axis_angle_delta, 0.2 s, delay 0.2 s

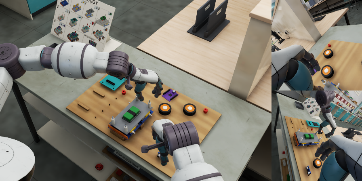R 633 -250 990, 0 0 -100, 71 70 0, 85, tips 21 6 153, 34 110 155, 9 111 155. L 871 -25 910, 6 -3 -100, -89 46 -6, 45, tips 21 -26 153, 34 -91 155, 9 -91 155. Base. Camera 111 -545 1905, 54 42 -72, 61 -79 0

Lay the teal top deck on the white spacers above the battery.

right position: 0.0 0.0 0.0; gripper: 8.4; thumb: 0.0 0.0 0.0; index: 0.0 0.1 0.0; middle: 0.0 0.0 0.0
left position: 2.0 5.2 1.1; rotation: 0.00 0.03 1.00 22.8; gripper: 7.9; thumb: 0.0 1.8 0.0; index: 0.0 -1.8 0.0; middle: 0.0 -1.8 0.0
base: 0.0 0.0 0.0
